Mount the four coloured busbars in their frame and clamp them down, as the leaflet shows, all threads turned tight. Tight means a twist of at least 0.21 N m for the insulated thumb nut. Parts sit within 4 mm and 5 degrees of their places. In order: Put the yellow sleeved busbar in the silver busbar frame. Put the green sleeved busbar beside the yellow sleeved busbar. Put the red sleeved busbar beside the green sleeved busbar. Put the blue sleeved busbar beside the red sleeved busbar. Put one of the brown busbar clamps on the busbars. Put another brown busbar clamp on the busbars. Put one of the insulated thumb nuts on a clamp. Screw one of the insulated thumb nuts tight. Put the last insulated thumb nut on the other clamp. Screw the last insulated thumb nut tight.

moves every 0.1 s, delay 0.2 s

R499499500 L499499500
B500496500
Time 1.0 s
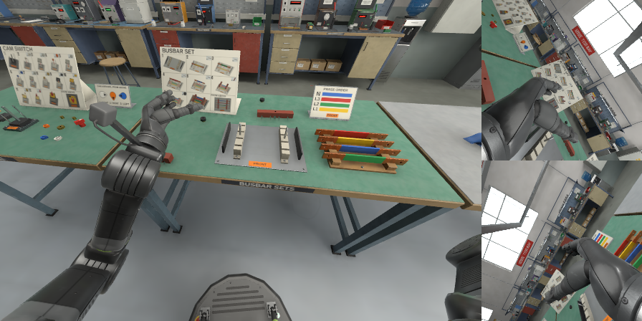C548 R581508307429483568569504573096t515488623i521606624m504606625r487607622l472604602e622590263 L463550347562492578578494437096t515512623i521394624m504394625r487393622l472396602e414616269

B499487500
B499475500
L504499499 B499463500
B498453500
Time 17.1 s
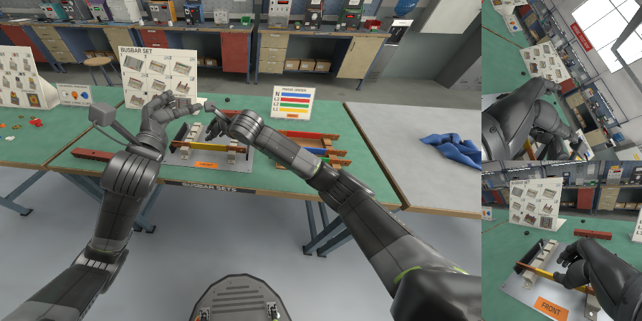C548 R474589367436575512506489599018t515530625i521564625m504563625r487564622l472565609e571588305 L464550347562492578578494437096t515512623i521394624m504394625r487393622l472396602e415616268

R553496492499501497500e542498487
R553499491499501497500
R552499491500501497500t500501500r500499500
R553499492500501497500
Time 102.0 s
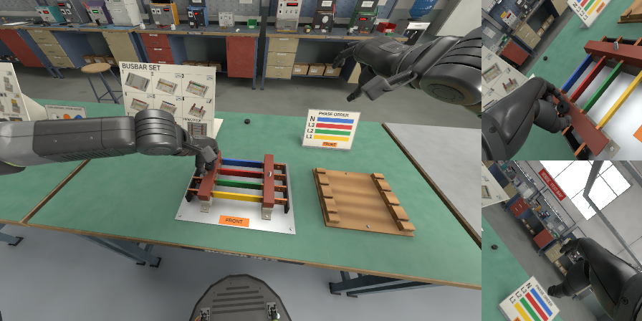C548 R567540357507577564472440575079t515500625i524594625m507594625r490540566l478539559e631545263 L476596332500600500454500411022t515479624i515427625m507457573r490459564l478460556e389541286

hold
L501499495500499500500l500500502
L504499485500496500500r500501501e504495502
L505498477500493500500e504492502
L500499474500492500500l501500501
L493500476500492500500
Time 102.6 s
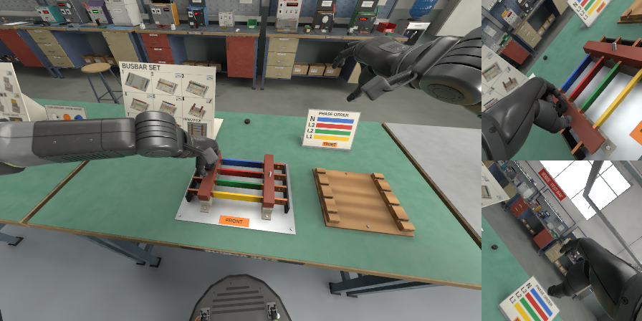C548 R567540357507577564472440575079t515500625i524594625m507594625r490540566l478539559e631545263 L477596329500600500458500409024t515479624i515424626m507457574r490460566l478460559e390540286

L484500484500492500500i500507499
L480499494500492500500i500506499
L481500506499492500500i499504499
L487500515499492500500i499500500
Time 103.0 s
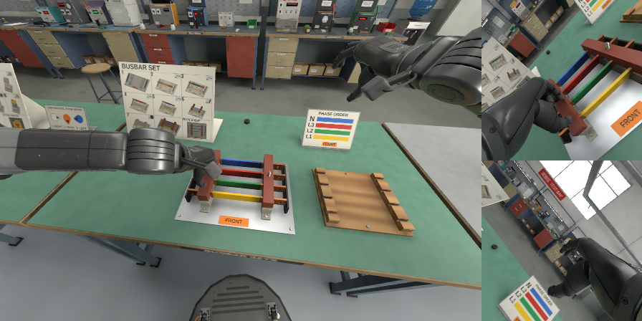C548 R567540357506577564472440575079t515500625i524594625m507594625r490540566l478539559e631545263 L474596321501600501468501405022t515479624i516429625m507457574r490460566l479461559e387540284

L497500520500492501500i499498500
L507501521500491501500i499494501
L516500517500492500500i499490502
L523500508500493499500i499489502e526495520
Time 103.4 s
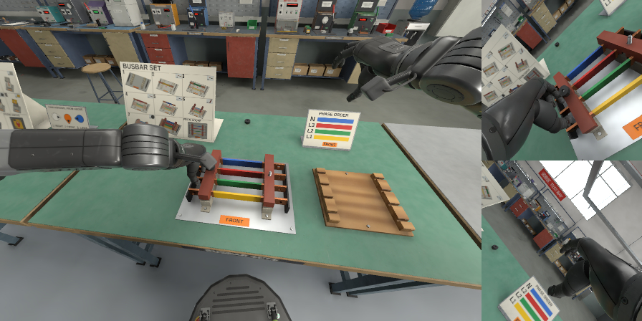C548 R567540357507577564472440575079t515500625i524594625m507594625r490540566l478539559e631545264 L471596327500600500480500402018t515479624i515436624m507457574r490460566l479461559e390540286

L526500496500494499500i500492501
L520499486500493500500
L511498478500493500500i501502500
L500499477500492500500i501504500
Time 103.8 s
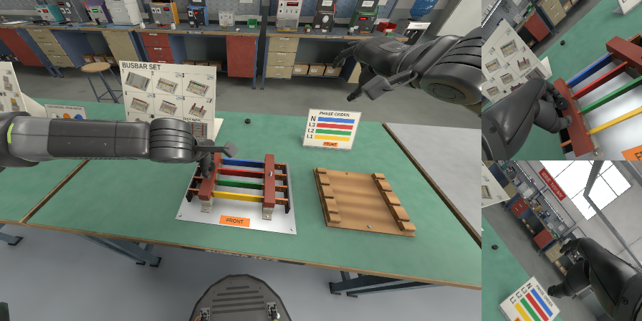C548 R567540356507577564472440575079t515500625i524594625m507594625r490540566l478539559e631544263 L479596328501600500492500400025t516479624i514422626m507457574r490460566l479461559e399538292

L490500481500492500500i501506500
L484500489499492501500i500507499
L480500500499492501500i499505499
L482500510500492500500i498501500
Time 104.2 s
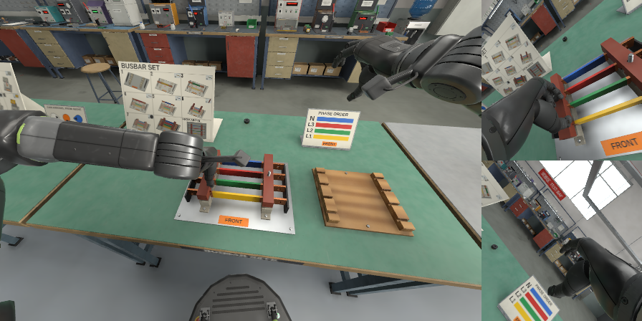C548 R567540356506577564472440575079t515500625i524594625m507594625r490540566l478539559e630544263 L478596321501600501502501400023t515479624i517426626m507457574r490460566l479461559e399537293

L489501519500491500500e500498500
L498501523500491500500i498494501
L509500522500492500500i498489501
L518500516500493500500i499488501
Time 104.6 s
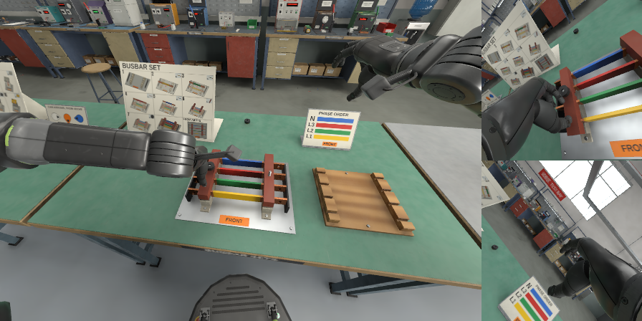C548 R567540357507577564471440575079t515500625i524594625m507594625r490540566l478539559e631545264 L473596325500600500515500401018t515479624i515436624m507457574r490460566l479461559e399537293

L526499507500493499500i500492500
L523500494499493500500i501499500
L517499484500493500500i501502500
L507499479500493500500i501504500
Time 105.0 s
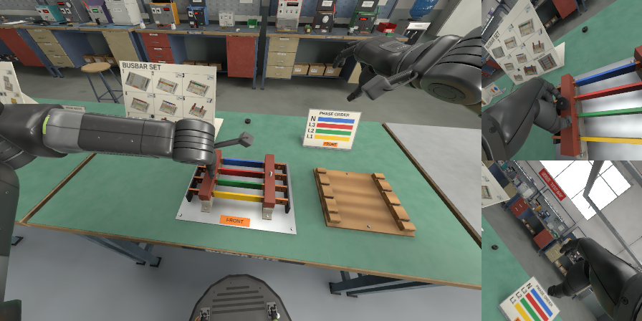C548 R567540356507577564472440575079t515500625i524594625m507594625r490540566l478539559e631544263 L480596329500600500527500404025t516479624i514421625m507457574r490460566l479461559e409537298

L497499478500492500500i501508500
L488499483500492500500i500509500
L481500493500492500500i498506500
L479500504499491500500i498502500e490498495
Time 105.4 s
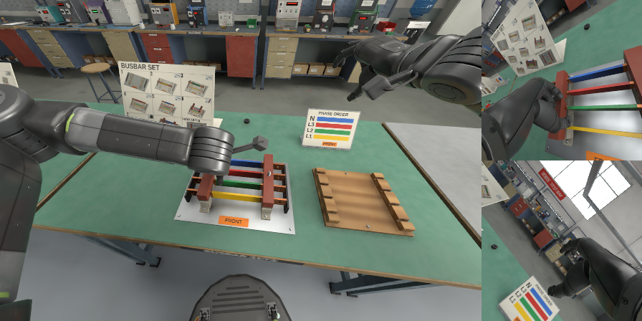C548 R567540356506577564472440575079t515500625i524594625m507594625r490540566l478539559e630544263 L482596322500600500537500407023t515479624i517426626m507457574r490460566l479461559e412537300

L484500514499491500500
L491501521500492500500i499496500
L501501523500493500500i499492500
L511500521500493500500i499491500e518499508
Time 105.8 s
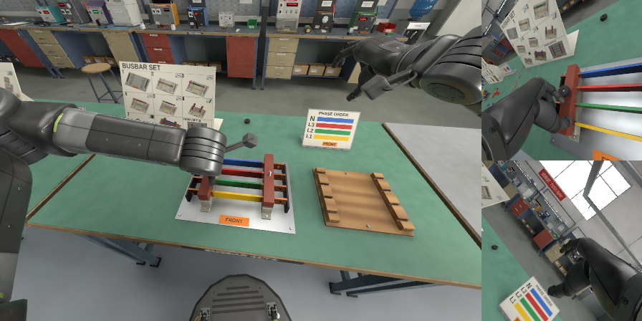C548 R567540357507577564471440575079t515500625i524594625m507594625r490540566l478539559e631545264 L476596325500600500548500412019t516479624i515435625m507457574r490460566l479461559e410537299

L522499515500493499500i500494500e527491509
L524499503500493500500i501500500e530483507
L522498490501493500500e530480505
L515499482501493499500i501506500e524483502
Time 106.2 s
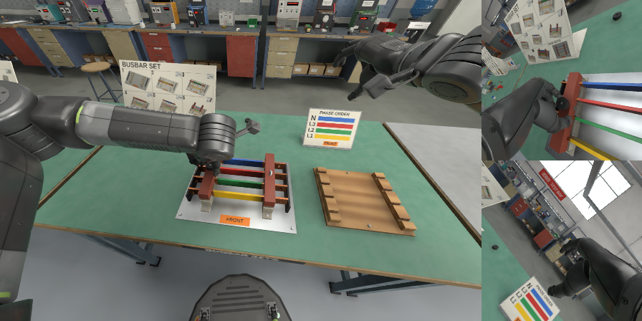C548 R567540356507577564472440575079t515500625i524594625m507594625r490540566l478539559e631544263 L481596331500600499558499418025t516479624i513421625m507457574r490460566l479461559e420533301

L505499478500492499500i501509500e516481498
L494499481499492500500i500509500e507483496
L484500488499492500500e497492496
L480499498499492500500i499501500
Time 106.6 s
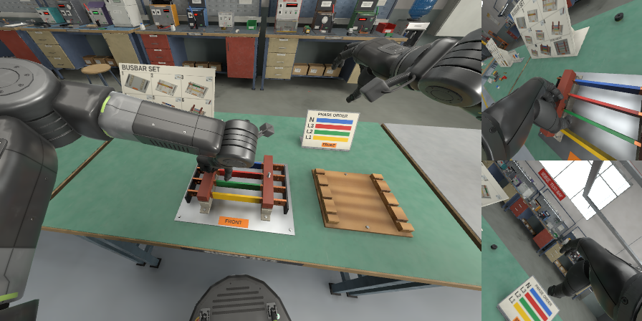C548 R567540356506577564472440575079t515500625i524594625m507594625r490540566l478539559e630545263 L485596324500600501566500425022t515479624i516428625m507457574r490460566l479461559e426526301

L480501507499492500500i499499500
L484501516500492500500i499495500
L493501522500492500500i499491501
L503500524500492499500i499490501
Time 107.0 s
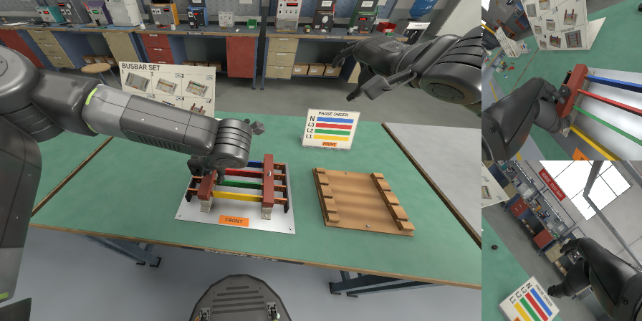C548 R567540357507577564472440575079t515500625i524594625m507594625r490540566l478539559e631544264 L478596325500600500575500433018t516479624i515436624m507457574r490460566l479461559e422526301

L516499521501493499500i500492501
L522500510500493500500
L524499498500493500500
L520499489500493499500i501505500e523498503
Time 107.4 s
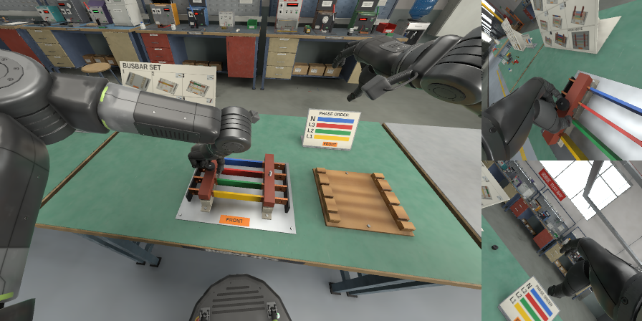C548 R567540356507577564472440575079t515500625i524594625m507594625r490540566l478539559e631544263 L481597332500600500582500443025t516479624i514421626m507457574r490460566l479461559e429528302

L512499482500493499500i501509500e518490499
L502499479500492500500i500510499e510488497
L490500481500491500500i499507499e500492497
L482500490500492500500i498502499
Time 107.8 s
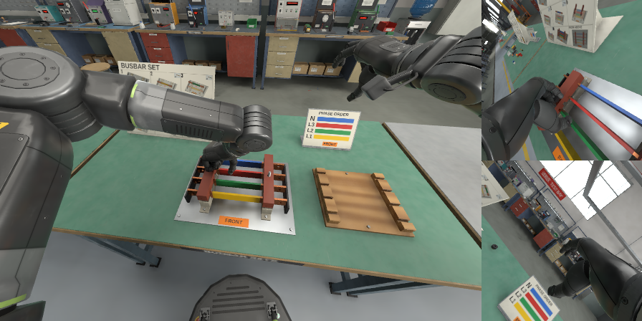C548 R567540356506577564472440575079t515500625i524594625m507594625r490540566l478539559e630544263 L487596328500600500588500452023t516479624i517426626m507457574r490460566l479461559e436525302

L478500501499492500500
L479501511499492500500i498496501
L486501519500492500500i499492501
L493500521500493499500i499491501
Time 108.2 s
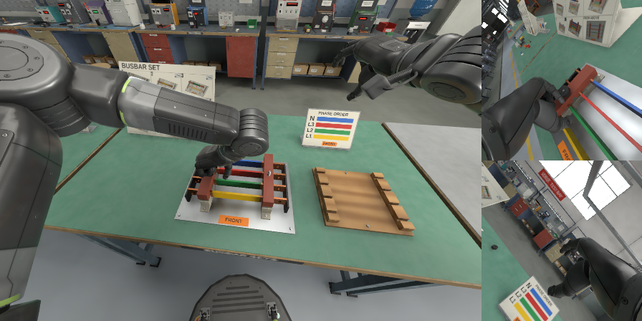C548 R567540356507577564472440575079t515500625i524594625m507594625r490540566l478539559e630544264 L480596326500600500593500463018t516479624i515435624m507457574r490460566l479461559e431524302

Li500494501
L501500505
L500499500
Li501502500
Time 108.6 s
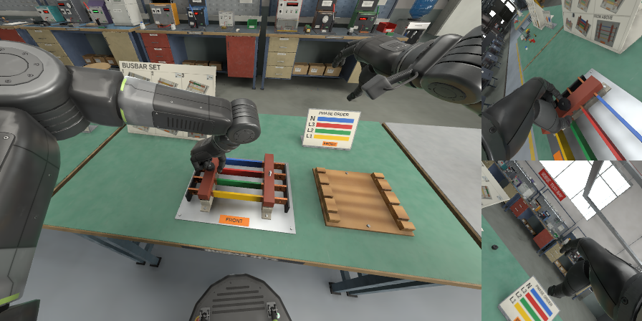C548 R567540356506577564472440575079t515500625i524594625m507594625r490540566l478539559e631544263 L478597332501600499596499471024t516479624i514424626m507457574r490460566l479461559e431525302

Li501503499
hold
Li500503499
Li500503500
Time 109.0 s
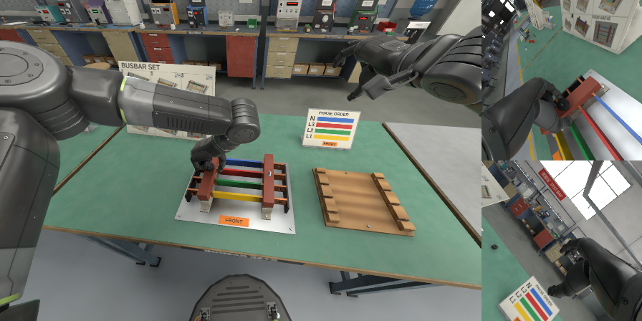C548 R567540356507577564472440575079t515500625i524594625m507594625r490540566l478539559e631544263 L478597332501600499595499470024t516479624i515425626m507457574r490460566l479461559e431525302

hold
Li500503500
Li500504500
hold
L505500503
L513500509
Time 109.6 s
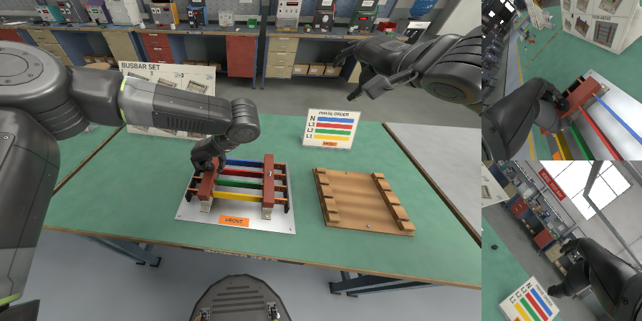C548 R567540356507577564472440575079t515500625i524594625m507594625r490540566l478539559e631544263 L478597332501600499595499470023t516479624i515426626m507457574r490460566l479461559e431525302

L520500506i501505499
L523499498i501508499
L513499498i501510498
L499499504i500513498
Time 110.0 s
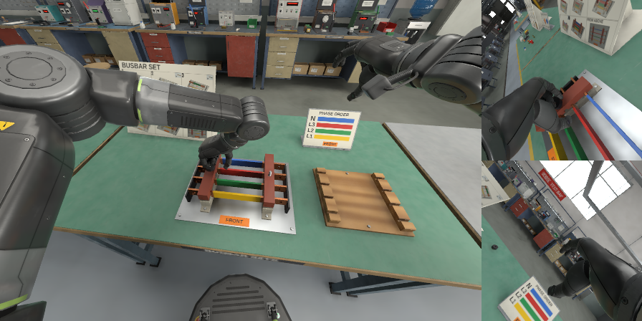C548 R567540356507577564472440575079t515500625i524594625m507594625r490540566l478539559e631544263 L485597334500600500595500470026t516479624i515420626m507457574r490460566l479461559e438527303

L484499504
L476499499i500498501e482494496
L476499493i500495501e480493495
L481498488i499493501
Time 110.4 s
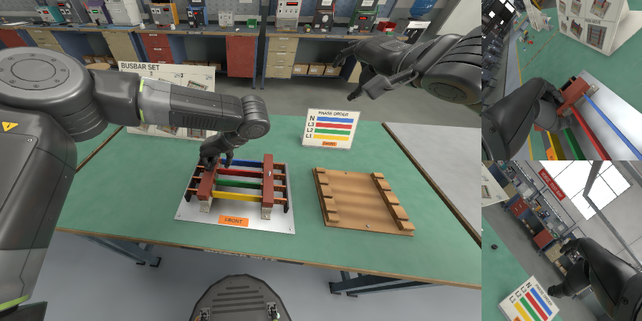C548 R567540356507577564472440575079t515500625i524594625m507594625r490540566l478539559e630544263 L480597336501600500595499470020t516480624i516433624m507457574r490460566l479461559e434526303

L489498489
Li499499500
hold
Lt499499500i500501500
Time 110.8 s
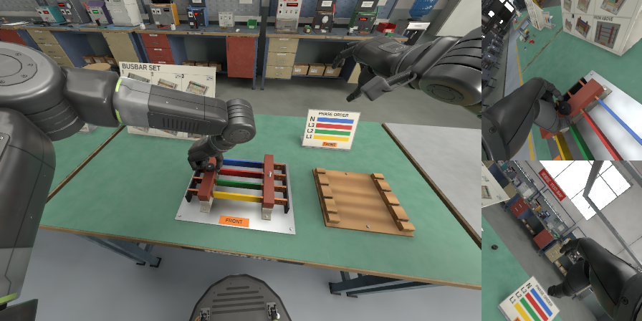C548 R567540356507577564472440575079t515500625i524594625m507594625r490540566l478539559e631545263 L476597333501600500595499470023t516479624i515426625m507457574r490460566l479461559e429525302

Lt499496500i500505500
hold
Lt500496500i500505500
Lt500497500i500505500
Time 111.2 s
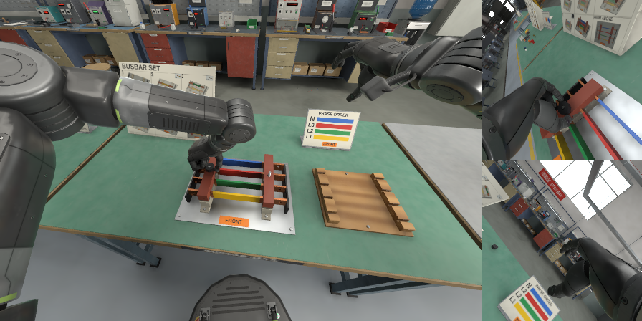C548 R567541357507577564472440575079t515500625i524594625m507594625r490540566l478539559e631545263 L476597332501600499595499470018t515476624i515430625m507457574r490460566l479461559e429525302

Lt500502500i500505500
Lt500502500i500505500
Lt500497499
Lt501484496i502515495m500500498r500499498l500500498
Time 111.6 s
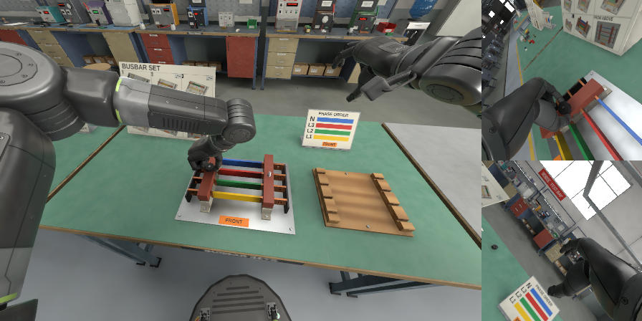C548 R567540357507577564472440575079t515500625i524594625m507594625r490540566l478539559e631545263 L476597333501600499595499470017t515477624i515434626m507457574r490460566l479461559e429525302

Lt502476494i504521492m500500497r500500497
Lt502484497i503515495m500500497l500500497
Lt501482496i503517495m500500497r500500497
L499499499t501479494i503521493m500500497r500500497l501500498
Lt502475492i504525490m500500497r500500497l501499498
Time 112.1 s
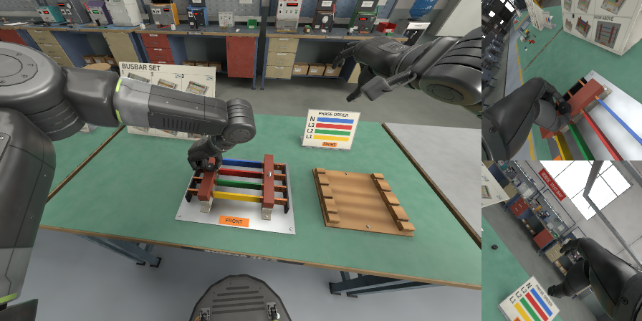C548 R567540357506577564472440575079t515500625i524594625m507594625r490540566l478539559e631545263 L476597332501600499595499470013t516474624i516436625m507457571r490460563l479460557e429525302

Lt502472490i505528488m500500497r500500497l500499498
Lt503467487i506532485m500500497r500500497l500500498
L499499499501510500500t503466486i506533484m500500497l500500498
L499499499501521500500m500500497r500499498l500499498
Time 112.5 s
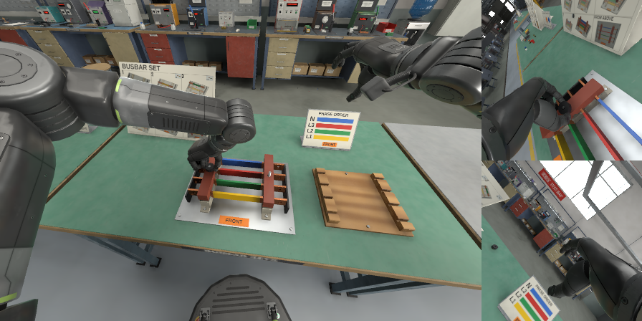C548 R567540357507577564472440575079t515500625i524594625m507594625r490540566l478539559e631545263 L476597332501600499595499470012t516473624i515436625m507456568r491460560l479460554e429525302

L499499499500527500500m500500497l500499498
L499499499500528500500
L499499499500528500500t501467486m500499498r499499499l500499499e482496493
L500499500501529500500
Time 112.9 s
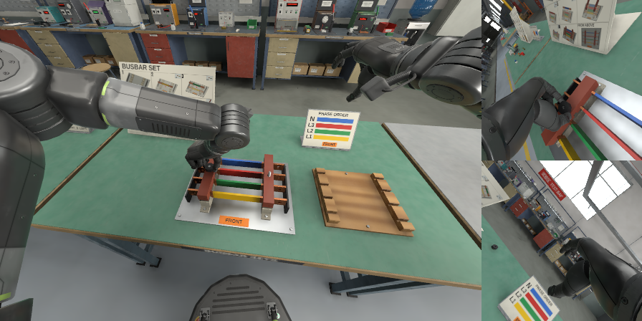C548 R567540357506577564472440575079t515500625i524594625m507594625r490540566l478539559e631545263 L476597332500600499582499443012t518473624i515436625m507456564r491459558l479459552e423524300

L500499500501529500500
L501499500500528499500t498467486r500499499e478497490
L501499500500522499500
L502499500500515499500
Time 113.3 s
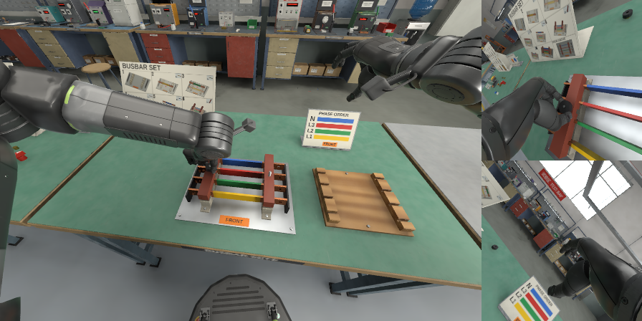C548 R567540357506577564472440575079t515500625i524594625m507594625r490540566l478539559e631545263 L475597332500600500552500415011t519472624i515436625m507455562r490458557l478458551e414523296

L502499500500511499500
L502499500500510499500t497468487r500499499
L500499499500498500500
hold
